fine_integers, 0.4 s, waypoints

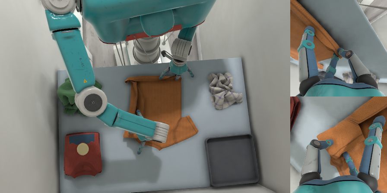R 466 -148 834, -9 -40 -91, 19 89 -41, 39, tips 0 -26 123, 92 0 112, 0 26 123, -96 0 109. L 253 90 828, 34 -4 -94, -93 15 -34, 0, tips 0 5 125, 76 0 122, 0 -6 128, -75 0 122. Base. Camera 456 -111 1932, -13 3 -99, 22 98 0
46627,-14834,83400,-3129,-30117,6412,3897,0,-2611,12311,9221,0,11203,0,2627,12333,-9610,0,10854,25283,8980,82809,-18745,21929,-3760,0,0,456,12499,7631,0,12184,0,-626,12785,-7501,0,12224,0,0,0

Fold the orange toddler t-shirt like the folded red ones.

46529,-15388,83237,-3161,-30130,6422,2203,0,-1734,12311,9612,0,10811,0,1681,12338,-9618,0,10846,25278,8974,82811,-18746,21928,-3758,53,0,-3220,9009,7616,0,12192,0,4818,6726,-7493,0,12230,-5,0,1
